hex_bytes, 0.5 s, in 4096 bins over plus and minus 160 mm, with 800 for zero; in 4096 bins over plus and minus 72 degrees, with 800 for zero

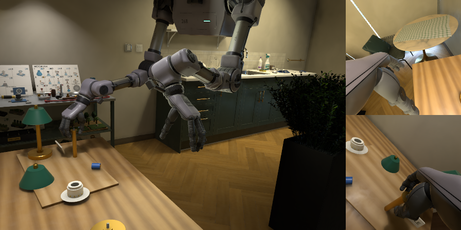R -413 419 1103, 0 100 -1, -64 0 -77, 41, tips 15 19 124, 23 75 126, 5 75 125, -11 40 66, -27 38 59. L 33 286 735, -15 98 -12, -82 -5 57, 96, tips 15 12 123, 26 -105 124, 5 -106 125, -16 -106 122, -40 -102 103. Base. Camera 1303, 1 27 96, 100 -5 0

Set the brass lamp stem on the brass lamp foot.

800803816800800800B1D8018008018047D28018007D2800800800800800800800800800800800800800000800800800800800800800800800800800800800800800800800800
